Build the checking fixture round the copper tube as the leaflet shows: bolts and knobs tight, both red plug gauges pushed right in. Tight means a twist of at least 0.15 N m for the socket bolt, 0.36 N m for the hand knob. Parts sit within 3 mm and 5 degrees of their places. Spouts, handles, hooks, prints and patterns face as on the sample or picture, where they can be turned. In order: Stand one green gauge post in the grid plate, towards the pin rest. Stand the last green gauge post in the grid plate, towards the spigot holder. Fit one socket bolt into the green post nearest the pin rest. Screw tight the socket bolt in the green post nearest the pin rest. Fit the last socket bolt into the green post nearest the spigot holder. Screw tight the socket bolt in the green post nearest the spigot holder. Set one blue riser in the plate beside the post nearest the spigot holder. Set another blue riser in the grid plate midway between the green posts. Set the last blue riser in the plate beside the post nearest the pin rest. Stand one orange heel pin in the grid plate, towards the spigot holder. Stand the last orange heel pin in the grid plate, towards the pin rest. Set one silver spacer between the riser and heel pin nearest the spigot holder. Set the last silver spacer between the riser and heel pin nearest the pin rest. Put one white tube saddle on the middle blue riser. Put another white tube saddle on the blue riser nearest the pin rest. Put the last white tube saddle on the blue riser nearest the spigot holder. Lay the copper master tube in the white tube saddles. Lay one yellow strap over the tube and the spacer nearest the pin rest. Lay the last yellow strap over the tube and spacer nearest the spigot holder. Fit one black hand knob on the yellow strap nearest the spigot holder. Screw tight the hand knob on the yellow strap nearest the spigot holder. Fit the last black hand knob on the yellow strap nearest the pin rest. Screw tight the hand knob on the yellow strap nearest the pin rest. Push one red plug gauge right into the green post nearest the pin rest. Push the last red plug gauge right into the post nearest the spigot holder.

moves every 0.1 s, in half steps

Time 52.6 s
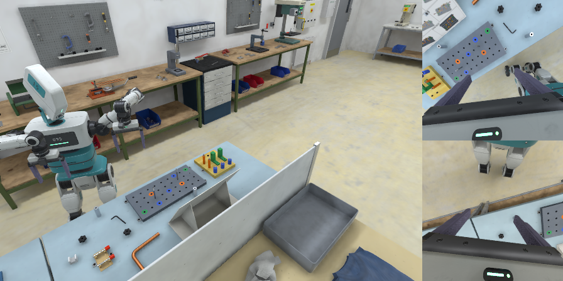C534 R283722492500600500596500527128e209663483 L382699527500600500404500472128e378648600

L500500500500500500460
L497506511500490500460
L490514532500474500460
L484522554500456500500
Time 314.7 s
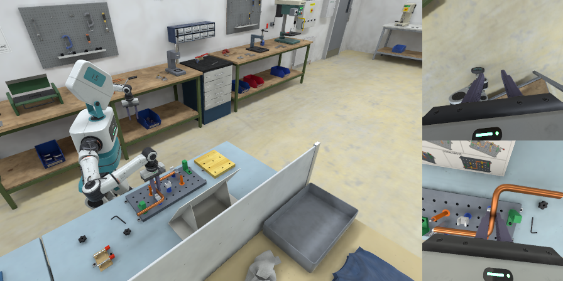C534 R417751498500600499424500434018e360700449 L331743700500600500594500534050e257662690

R515492616e581514550
R515496616502502499500e582516560
R516510612e577516565
R515526604
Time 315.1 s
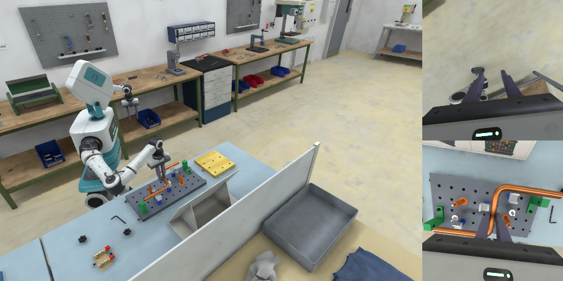C534 R420752520500600499424500435018e378703462 L331743700500600500594500534050e257662690

R508540573
R505544538500502500500
R501530512
R501508504502500499500
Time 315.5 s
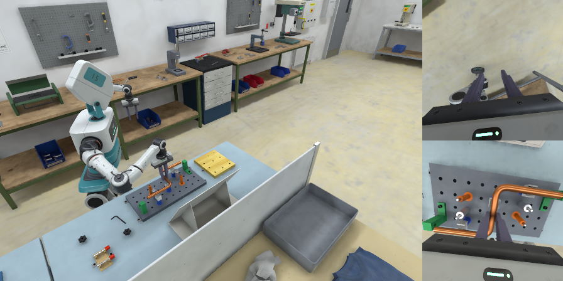C534 R421760531500600500423500436018e383707469 L331743700500600500594500534050e257662690

R500498500
hold
hold
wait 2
R499508498
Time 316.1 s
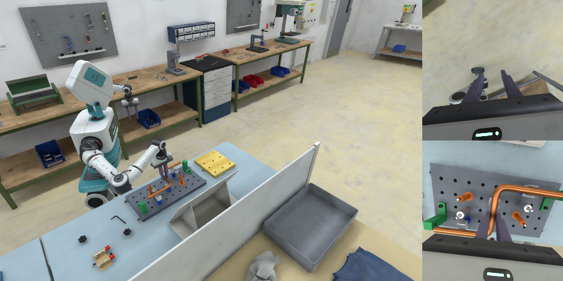C534 R421760531500600500423500436018e383707468 L331743700500600500594500534050e257662690

R499516498
R499520498
R500518500
R500520500
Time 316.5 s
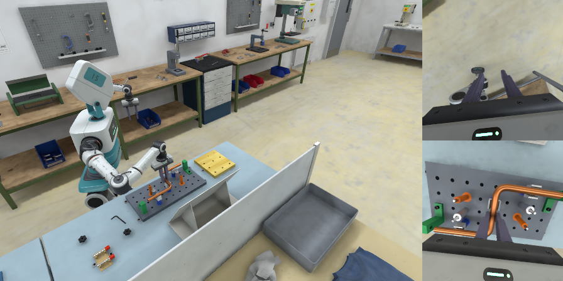C534 R421765531500600500423500436018e382709468 L331743700500600500594500534050e257662690

R500518500
R500510500
hold
hold
R500498500
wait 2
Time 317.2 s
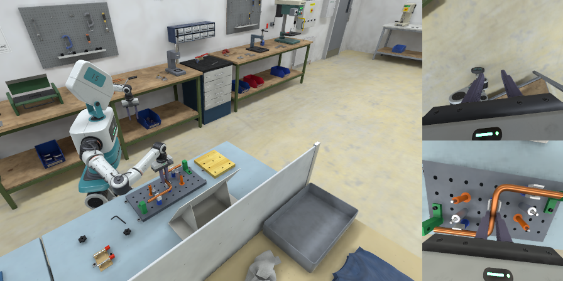C534 R421766531500600500423500436018e382710467 L331743700500600500594500534050e257662690

hold
R500500500500500500515
hold
hold
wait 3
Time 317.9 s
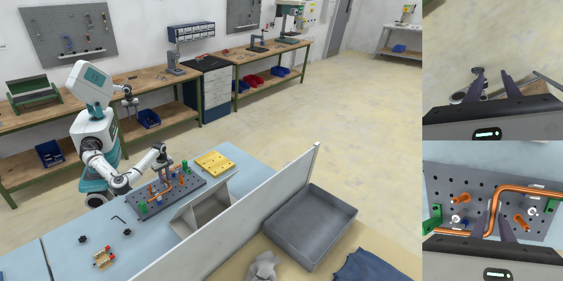C534 R421766531500600500423500436033e382710468 L331743700500600500594500534050e257662690

hold
hold
R499476498
R496450493500500500516
R486432465498502499500
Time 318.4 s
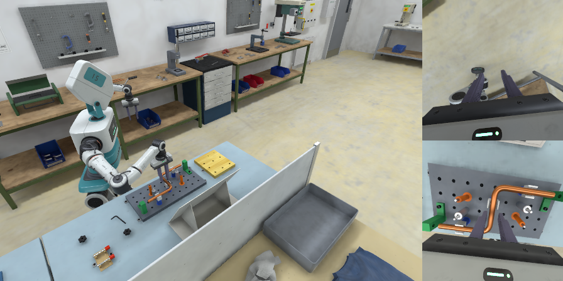C534 R421761530500600500423500436033e382708467 L331743700500600500594500534050e257662690

R472428431495504497500
R460450405495504497500
R456478390495506497500
R454498382495506497500
